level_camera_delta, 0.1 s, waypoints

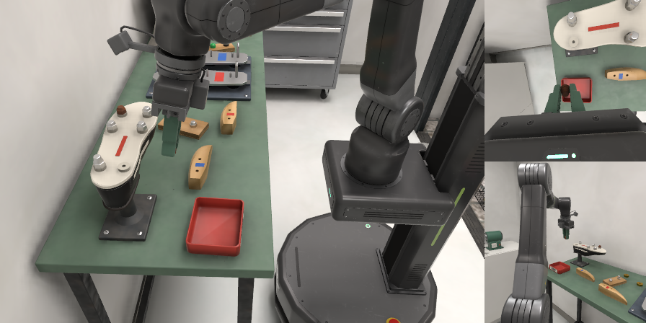R -108 375 475, -18 97 -14, 4 15 99, 16. Base. Camera 595, 1 65 76, 100 -2 0

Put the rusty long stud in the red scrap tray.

R543554493492463523484 B500500500
